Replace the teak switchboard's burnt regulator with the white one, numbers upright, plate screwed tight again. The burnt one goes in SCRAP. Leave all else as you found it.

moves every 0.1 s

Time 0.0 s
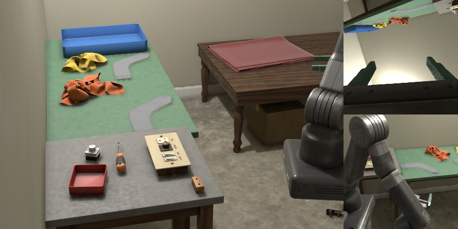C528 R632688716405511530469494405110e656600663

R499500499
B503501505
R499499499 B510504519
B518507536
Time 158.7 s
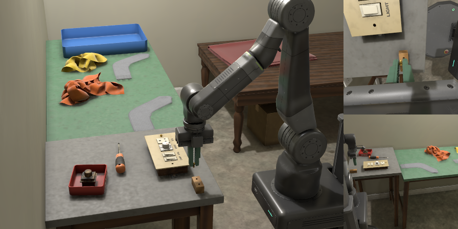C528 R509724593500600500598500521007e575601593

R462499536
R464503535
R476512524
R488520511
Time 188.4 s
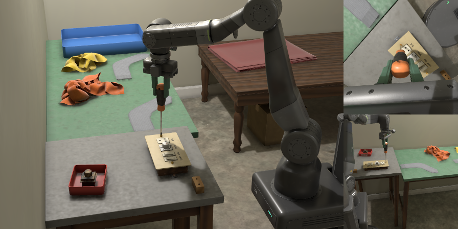C528 R484694655500600500585500447031e560606611

R501501498500557500500
R501501498500557500500
R501501498500558500500
R501501498500554501500
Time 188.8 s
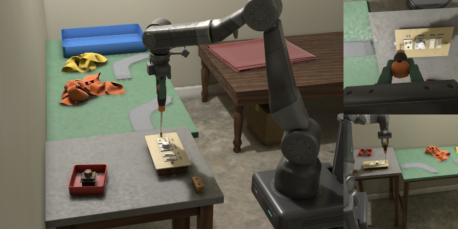C528 R484694654500600500515500401031e561606610

R501501499500533501500
R501501499500512500500
hold
hold
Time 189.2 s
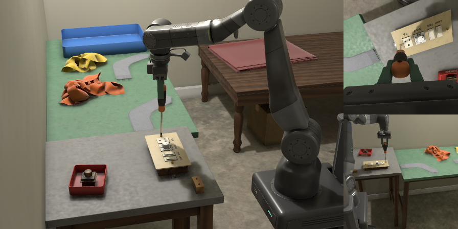C528 R484694654500600501496501400031e561606610

R501498500500498500500
R501495500500493500500
R501494500500474500500
R501497500500454500500
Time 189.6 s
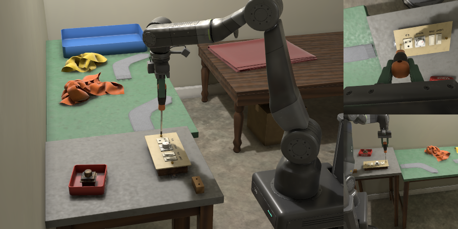C528 R484692654500600500525500403031e561606610

R500499500500446500500
R500499500500444500500
R500499500500444500500
R500499500500444500500
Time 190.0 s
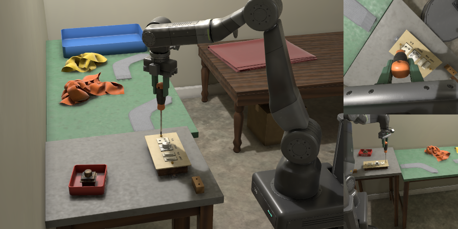C528 R484692655500600500589500455031e561606610

R500499500500444500500
R501499500500444500500
R501499500500444500500
R500499499500444500500
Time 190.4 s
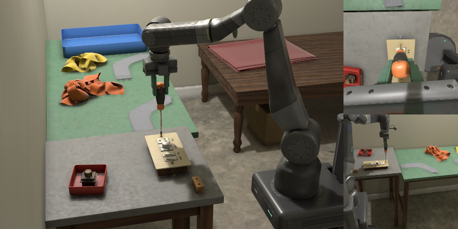C528 R484692655500600500592500538031e561606611

R500499499500444500500
R500499499500444500500
R500499499500443500500
R500499498500443500500
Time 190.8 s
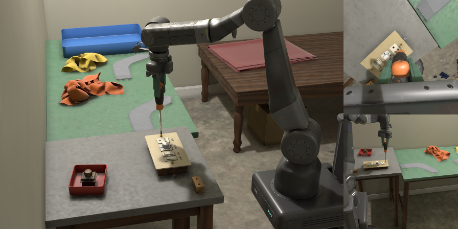C528 R483692655500600500530500595031e560606611

R501499498500444500500
R501499498500444500500
R501499498500444500500
R501499498500444500500
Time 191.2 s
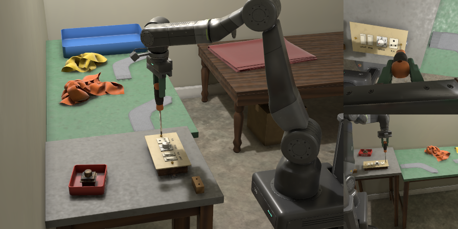C528 R483692654501600499447501585031e560606611

R502499499501444500500
R502499499501444500500
R502499498500443500500
R502500499500447500500
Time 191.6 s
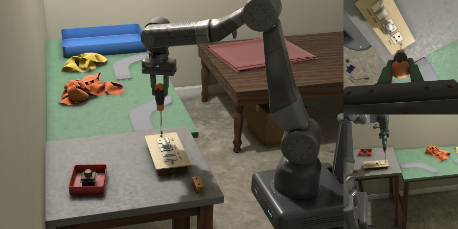C528 R483692654501600500401501515031e560606610

R502502499500468501500
R501504499500493501500
R500503500500522500500
R500502500500546499500
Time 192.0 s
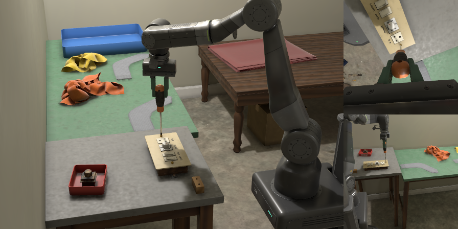C528 R483694654500600500402500522031e560606610

R500502500500555500500
R501502500500557500500
R501502500500558500500
R501502500500557499500
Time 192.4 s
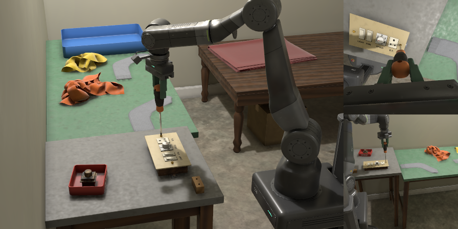C528 R483694654500600500453500588031e560606610

R501502501499557499500
R501502501499558500500
R502502500500558500500
R502502500500557499500
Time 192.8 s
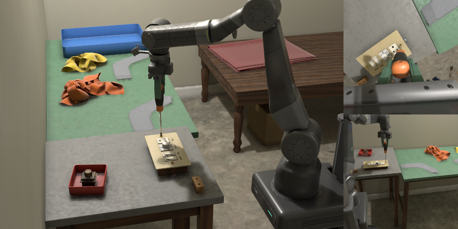C528 R483694655500600500538500593031e560606611

R502502500499557499500
R502502500499558500500
R502502499500558500500
R502502499500557500500
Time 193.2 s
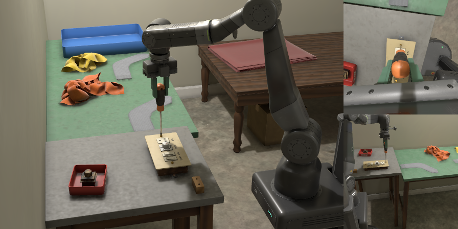C528 R484694655500600500595500531031e560606611

R502502499499557500500
R502502499499557500500
R502502498500557500500
R501502498500558500500
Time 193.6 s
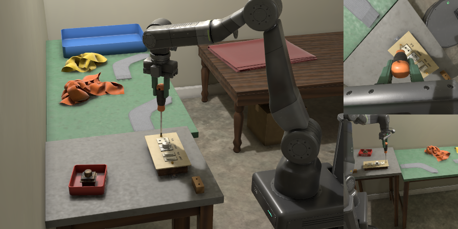C528 R484694655500600501585501448031e561606611

R501502499499558500500
R501502499499557500500
R501502498500557500500
R501502498500554500500
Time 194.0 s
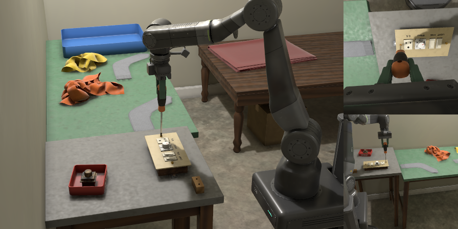C528 R484694654500600500516500401031e561606610

R501502498500534500500
hold
R501502499500502500500
hold
R501501499
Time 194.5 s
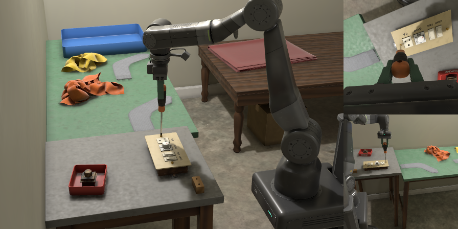C528 R484694654500600500496500400031e561606610

R501498499500499500500
R501495500500493500500
R501494500500474500500
R501497500500454500500
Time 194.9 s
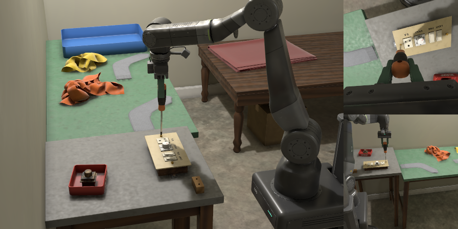C528 R484693654500600500515500401031e561606610

R500499500500446500500
R500499501500444500500
R501499501500444500500
R501499500500444500500
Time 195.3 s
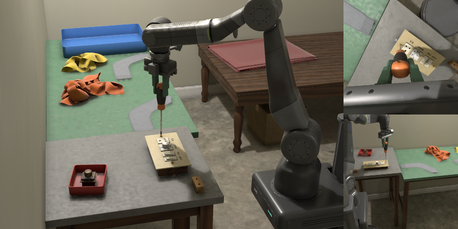C528 R484692655500600500584500445031e561606610

R500499499500444500500
R500499499500444500500
R500499500500443500500
R500499500500443500500
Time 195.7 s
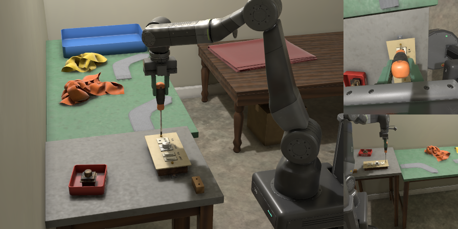C528 R484692655500600500596500529031e560606611

R500499499500444500500
R500499498500444500500
R500499498500444500500
R501499499500444500500
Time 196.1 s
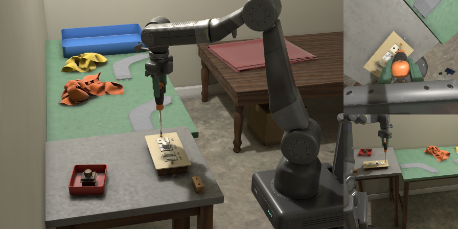C528 R483692654500600500541500591031e560606611

R501499499500444500500
R501499498500444500500
R501500498500444500500
R501500498500443500500
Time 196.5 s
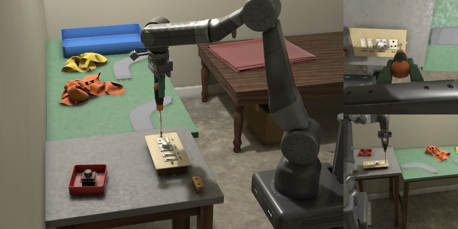C528 R483692654500600500457501590031e560606611

R501499498500443500500
R502499498501444500500
R502499499500444501500
R502499499500448500500
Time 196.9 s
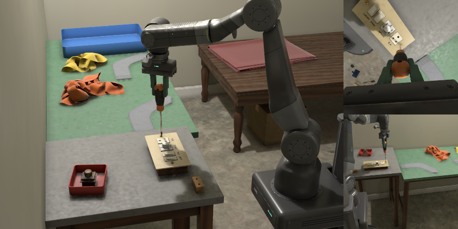C528 R483693654500600500403500525031e560606610

R502502499500468500500
R501504499500493500500
R500503500500522501500
R501502500500545500500
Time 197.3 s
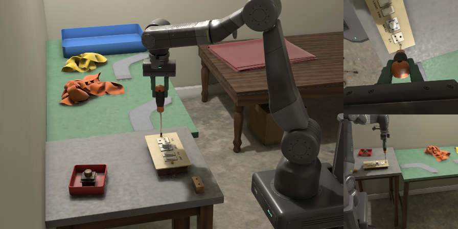C528 R483694654500600500401500512031e560606610

R500502500500555500500
R500502500500557499500
R500502500500558499500
R501502500500558500500
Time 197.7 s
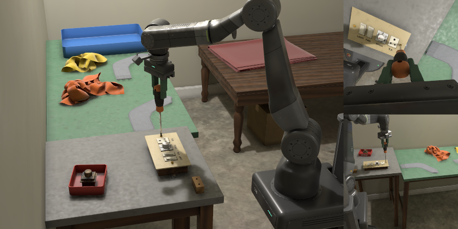C528 R483694654500600500444500583031e560606611

R502502500500557500500
R501502501499557500500
R501502501499558499500
R501502500499558499500
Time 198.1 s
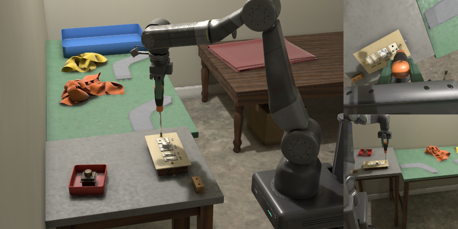C528 R483694655500600500527500596031e559606611

R502502499500557500500
R502502499500557500500
R502502500499557500500
R502502500499558500500
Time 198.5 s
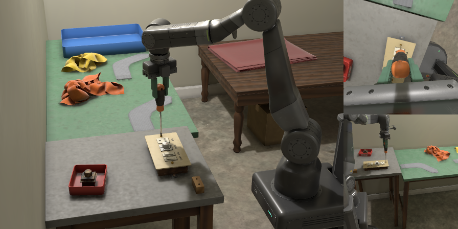C528 R484694655500600500591500542031e560606611

R502502499499558500500
R502502498500557500500
R502502498500557500500
R502502498499558500500
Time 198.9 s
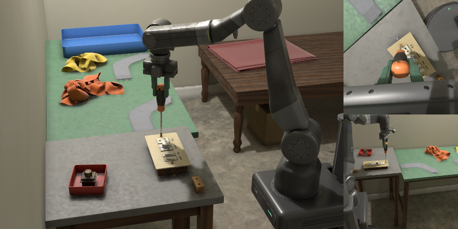C528 R484694655500600500590500457031e560606611

R501502499499558500500
R501502498500557500500
R501502498500557500500
R501502498500553501500
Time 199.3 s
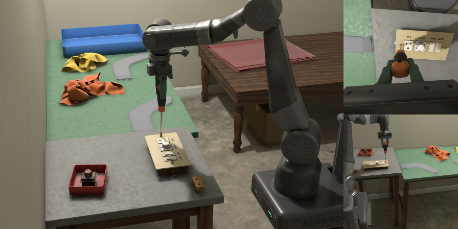C528 R484694654500600500525500403031e561606610

R501502499500533500500
R501501499500512500500
hold
hold
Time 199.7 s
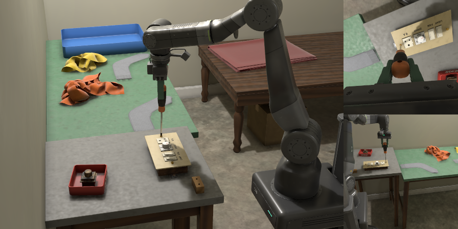C528 R484694654500600500496500400031e561606610

R501498499500499500500
R501495500500494500500
R501494500500474500500
R501497500500454500500
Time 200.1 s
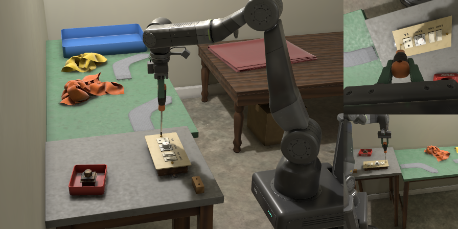C528 R484693654500600500514500401031e561606610

R500499500500445500500
R500499501500444500500
R500499501500444500500
R500499500500444500500
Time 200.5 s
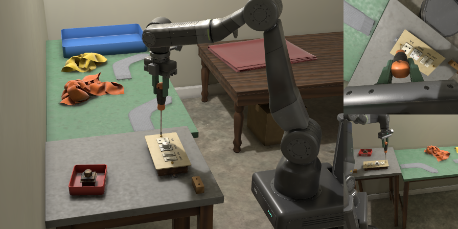C528 R484693655500600500584500446031e561606611

R500499499500444500500
R500499499500444500500
R500499500500444500500
R500499500500444500500
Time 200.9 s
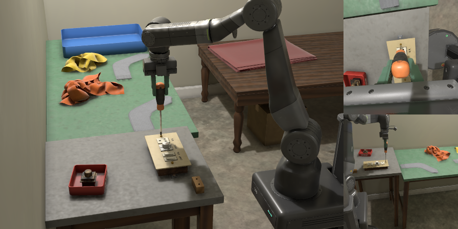C528 R484693655500600500596500528031e560606611

R501499499500443500500
R501499498500443500500
R500499498500444500500
R500499499500444500500
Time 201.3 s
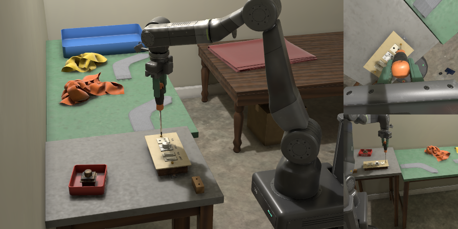C528 R483692654500600500540500591031e560606611

R501499499500444500500
R501499498500444500500
R501499498500444500500
R501500498500444500500
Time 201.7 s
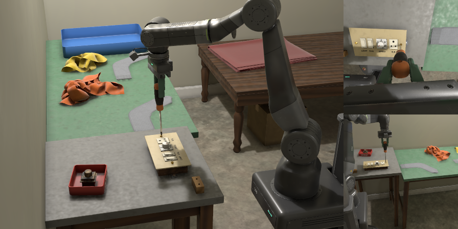C528 R483692654501600500457501590031e560606611

R502500498500443500500
R502499499500443500500
R502498499500444501500
R502499499500448501500
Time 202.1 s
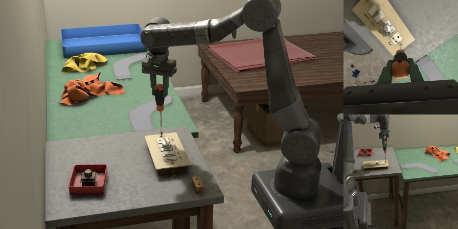C528 R483693654501600500403501525031e560606610

R502502499500468500500
R501505499500493500500
R500504499500523500500
R501503500500546500500
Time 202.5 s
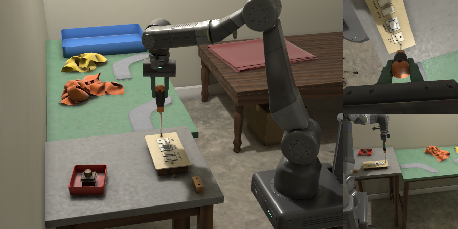C528 R483694654500600500401500513031e560606610

R500502500500555500500
R500502500500554499500
R500502500500534499500
hold
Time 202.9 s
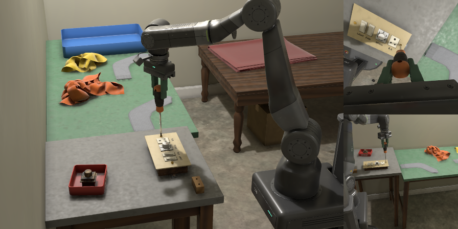C528 R483694654500600500432500574031e560606611

hold
hold
R501502499500517500500
R501502500500534500500
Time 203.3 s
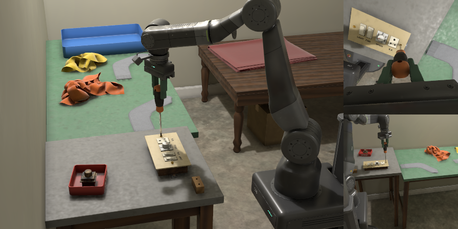C528 R483694654500600500441500581031e560606611

R501502500500539499500
R501502500500540499500
R502502500500540500500
R502502500499539500500
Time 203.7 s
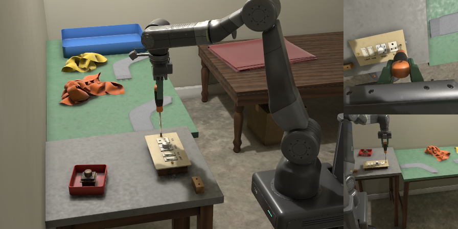C528 R483694654500600500497500600031e560606611

R501502500499539499500
R501502500499540499500
R502502499500540500500
R502502499500538500500
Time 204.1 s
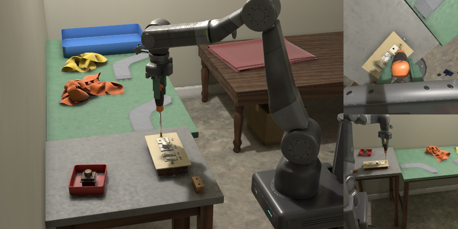C528 R483694655500600500554500584031e560606611

R501502499499529500500
R501502500499519500500
R500499499500494500500
hold
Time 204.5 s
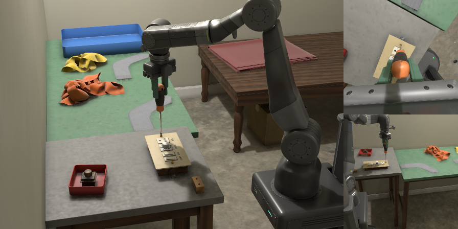C528 R483694655500600500570500571031e560606611

hold
hold
hold
R501493499
R501487499500496501500
